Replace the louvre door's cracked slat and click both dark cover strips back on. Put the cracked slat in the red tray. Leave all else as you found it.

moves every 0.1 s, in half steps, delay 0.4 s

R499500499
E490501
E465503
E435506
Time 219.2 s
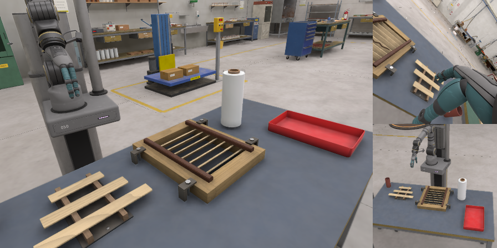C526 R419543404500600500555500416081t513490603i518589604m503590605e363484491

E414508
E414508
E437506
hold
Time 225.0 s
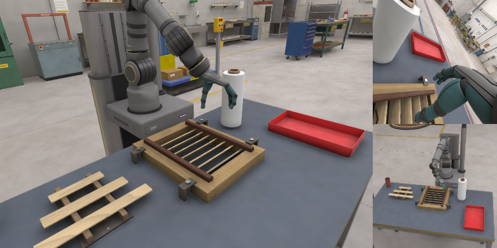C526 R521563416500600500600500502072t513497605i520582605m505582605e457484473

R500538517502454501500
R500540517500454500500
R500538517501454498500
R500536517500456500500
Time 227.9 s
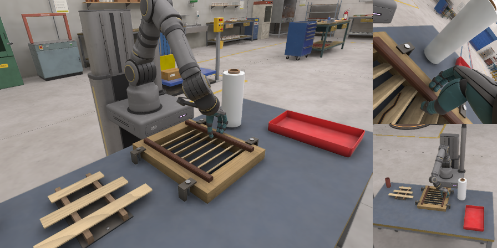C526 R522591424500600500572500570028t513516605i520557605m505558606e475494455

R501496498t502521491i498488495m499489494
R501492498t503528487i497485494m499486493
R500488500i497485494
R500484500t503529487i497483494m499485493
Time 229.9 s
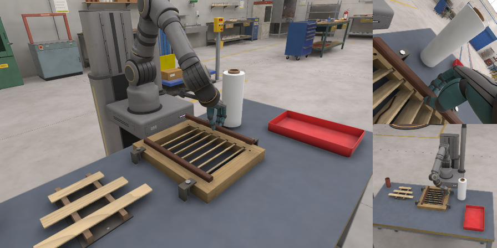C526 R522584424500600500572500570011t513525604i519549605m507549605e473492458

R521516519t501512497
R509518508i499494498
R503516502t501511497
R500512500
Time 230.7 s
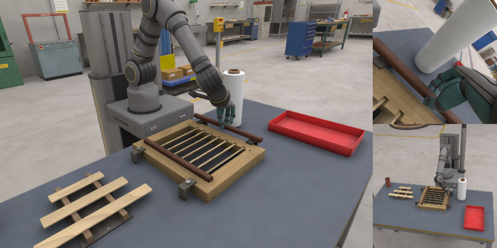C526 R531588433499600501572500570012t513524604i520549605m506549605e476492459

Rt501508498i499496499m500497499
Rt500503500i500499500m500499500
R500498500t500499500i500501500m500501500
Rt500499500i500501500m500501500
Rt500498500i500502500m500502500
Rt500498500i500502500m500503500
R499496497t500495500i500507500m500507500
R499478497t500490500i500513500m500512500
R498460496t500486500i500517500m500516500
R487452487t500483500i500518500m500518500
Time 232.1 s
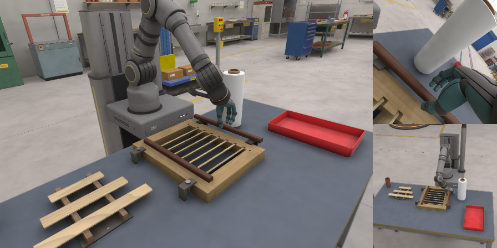C526 R530586433499600501571500570037t512513605i520563606m505563606e475492460

R411508413e501514467
R410508412
R411508413
R410510412497500501500
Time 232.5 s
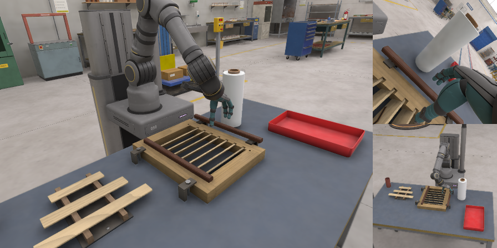C526 R523580426499600501572500570072t512497605i521581606m505581606e472490459

R411510413
R417508419
R426506428
R443506445500500500500
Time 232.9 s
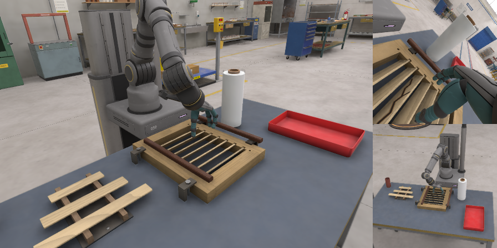C526 R508582410500600501571499570072t512497604i520582606m505581606e472494452

R459504460
R479502478
hold
hold
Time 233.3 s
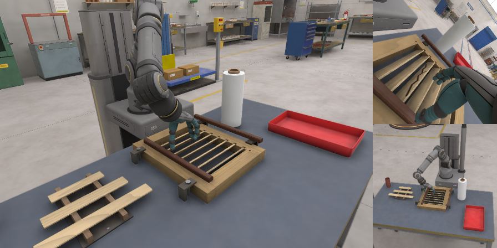C526 R495583398500600500571500570072t512497604i520582606m505581606e470499443

hold
hold
hold
R500512500t500507500i500496499m500495499
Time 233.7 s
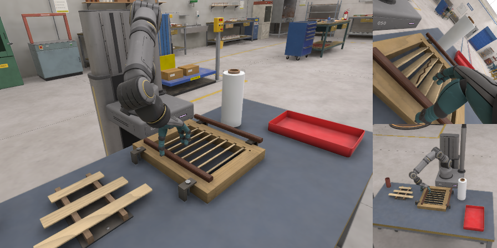C526 R488584391500600500571500570072t512497604i520582606m505581606e469501439

R500526500t500512500i500491499m500490499
R499536502t500513500i500490500m500488500
R499534502t500512500i500488500m500488500
R499528502t500512500i500487500m500488500
R500518500t500511500i500488500m500488500
R500510500t500510500i500488500m500488500
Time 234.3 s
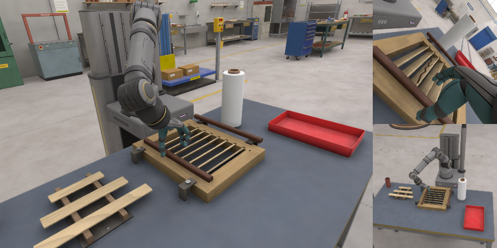C526 R488585391500600500571500570061t512503604i520577605m505577605e469502439

Rt500509500i500488500m500488500
Rt500510500m500493500
Rt500506500i499494500m500495500
Rt501503499i499497499m500498499
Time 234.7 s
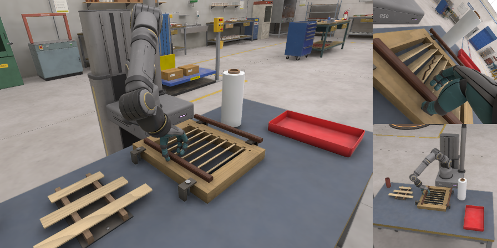C526 R488591391500600500571500570032t512517604i520562605m505561605e469503437

Rt502515494i498492497m500492496
R500498500t503526488i498487494m499487493
R500494500t504529486i498486494m499487493
R500488500t504529486i497485494m499486493
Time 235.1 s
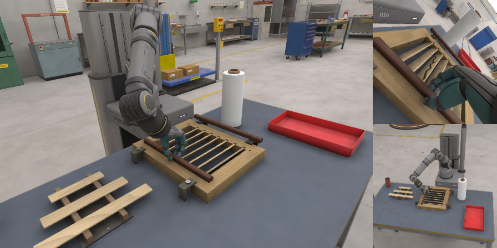C526 R487591391500600500571500570014t512525605i520551606m505551606e469504437

R500484500
R500480500
R503482499t504528487m500485493
R503480499
R501480498
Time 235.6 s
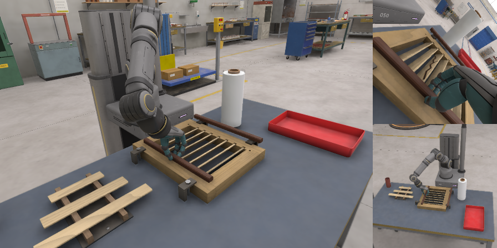C526 R487591391500600500571500570011t512527604i520550605m504550604e469504437

R502480497
R501482498500502500500
hold
Rt502528487i499484493
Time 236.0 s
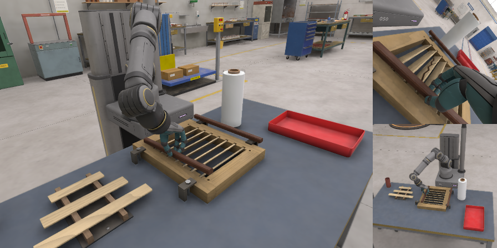C526 R487588391500600500571500570010t512527604i518550605m503550605e469502438

R500498500
hold
Rt501527488m502487493
R499498497t500524490i498486495m502488494
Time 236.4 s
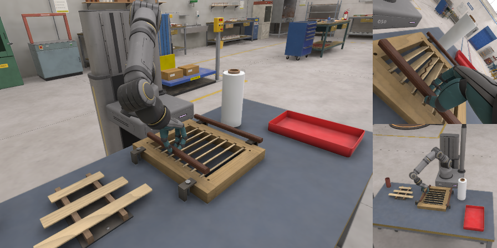C526 R488585391500600500572500570010t513527604i518550605m502549605e468501439

R491498489503500502500t499520492i498489496m502490495e508512488
R479500478505500506500t499517494i499491497m502491496
R470502470507500507500t500515495i499492497m501492496
R463504465t501513496i499493498m500493497
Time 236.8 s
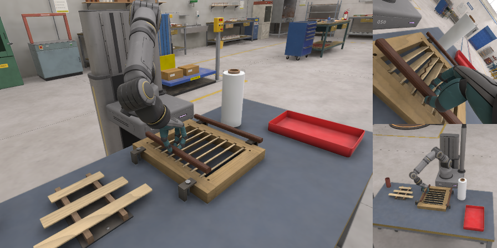C526 R488585391500600500572500570010t513527604i520550605m502549605e468501439

R465506466t501513496i499495498
R470508473t501512497
R481512482t502511497i499496498m500493497
R488514489
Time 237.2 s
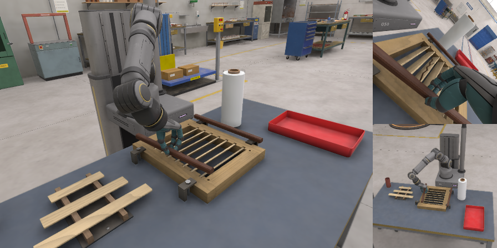C526 R485585388497600503572500570011t510526604i520549605m506550605e469504437

R495516494t502511497m500494497
R498516496i499496499
hold
R500506500
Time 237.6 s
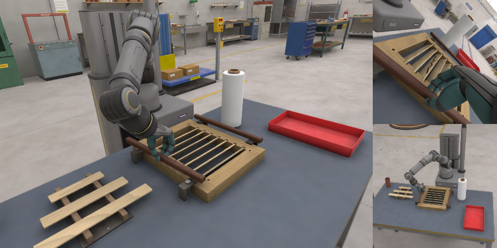C526 R479586383496600504572500569012t510525604i520549605m505550605e468508432

hold
hold
R500496500500506500500
R500492500500512500500
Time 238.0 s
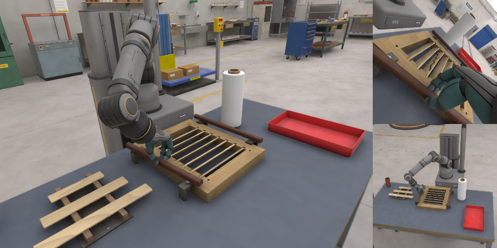C526 R478589383497600504572500570012t511525604i520549605m506550605e467509431

R500490500500516500500
R502492501500514500500t502510497
R502502501
R502510501500504500500m499494498
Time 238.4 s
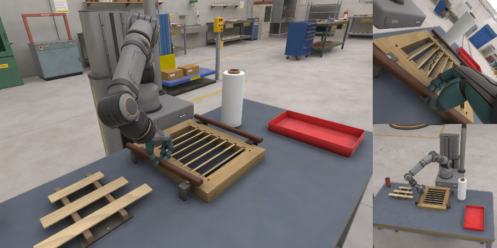C526 R478589383497600504573500568012t511525604i520549605m506550605e467509431

hold
hold
hold
Rt501505499i500498500m500497499
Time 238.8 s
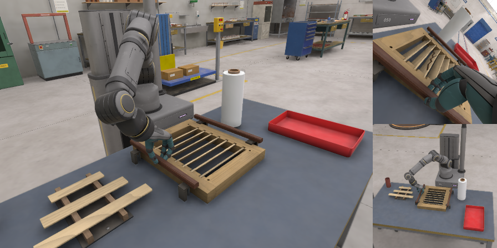C526 R479588383497600504578500563012t511525604i520549605m506550605e467508432

R501500498t500501500i500501500m501500500
Rt500499500m500501500
Rt500499500i500502500m500502500
Rt500498500i500502500m499502500
R500496500t500497500i500503500m500503500
R500478500t501495500i500507500m500506500
R502458501502502501500t501498500
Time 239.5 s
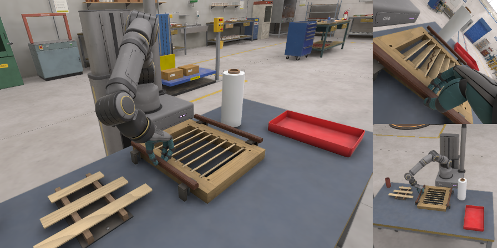C526 R479589383497600504578500562015t511523604i520550605m506551605e467508432

R504454505502504501500
R508462510502508501500
R508478510502518501500
R509488508503530502500
R507496507505538503500
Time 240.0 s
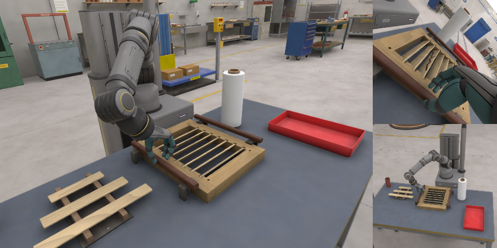C526 R479587383497600504578500562024t512520604i520556605m505556605e467507433

R510500507508542503500
R509504508508542503500e505486518
R510506510506544502500
R513506513506544502500
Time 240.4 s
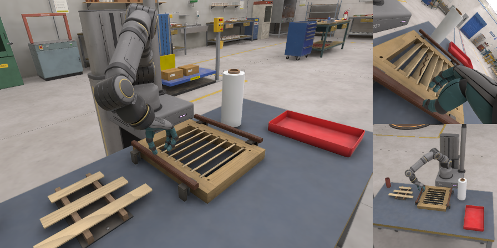C526 R480581384496600506584500554026t512520604i520558605m506558605e466503436

R513506513506544502500
R513506513508542503500
R511506512507542504500
R511506512507542504500
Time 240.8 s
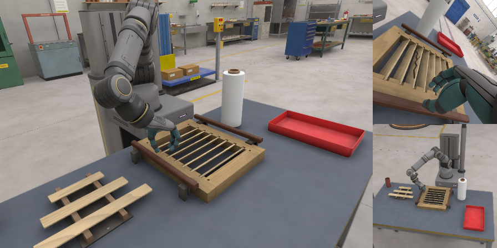C526 R482581386497599511595500531026t512520604i520558605m506558605e466500439

R513506513505542503500
R513506513506544502500
R513506513506544502500
R511506512506544502500
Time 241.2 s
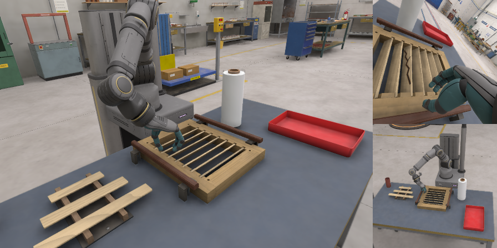C526 R484582388498599515600501508026t512520604i520558605m506558605e466497444

R513506513507542504500
R511506512507542504500
R513506513508542503500
R513506513506544502500
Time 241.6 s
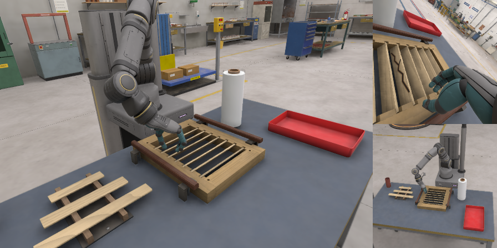C526 R486584391501598519597503478026t512520604i520558605m506558605e465493449

R513506513505542503500
R513506513505542503500
R511506512507542504500
R511506512508542503500
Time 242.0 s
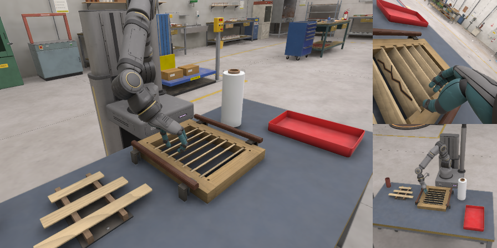C526 R488585394505597523588506453026t512520604i520558605m506558605e464491454

R511506512506540502500
R508506510503532502500
R507504507503524502500
R505502503502514501500
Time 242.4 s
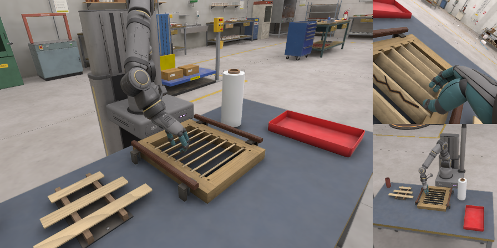C526 R491586396509597524573510432026t512520604i520558605m506558605e463488460

hold
hold
hold
R495514504502500501500t501504500i500497500m500497500
